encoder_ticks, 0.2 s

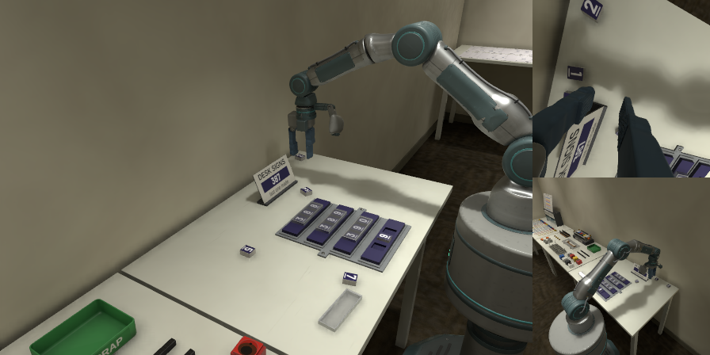R joints 0 48 72 -2 64 -97, 688 -6 93, -7 -4 -100, -99 -14 8, 42. Torso joints 75. Base. Camera -27 1178 678, 54 -72 -44, -80 -60 -1
2045,2591,2867,2020,2778,945,42,75,0,0,2048

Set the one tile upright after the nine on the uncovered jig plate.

2046,2705,2685,2011,2836,922,42,75,0,0,2048
